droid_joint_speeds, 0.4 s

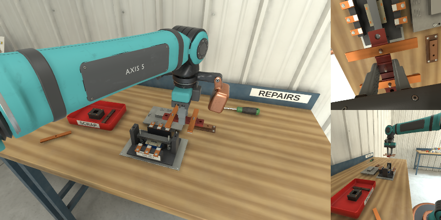R joints 21 -5 99 0 86 68, 571 -192 169, 0 0 -100, 100 3 0, 25. Base. Camera 146 -290 515, 76 28 -59, 34 -94 -2

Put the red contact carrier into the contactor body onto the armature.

[-0.31, -0.10, 0.21, 0.00, -0.11, 0.31, 1.00, 0.000, 0.000, 0.000]
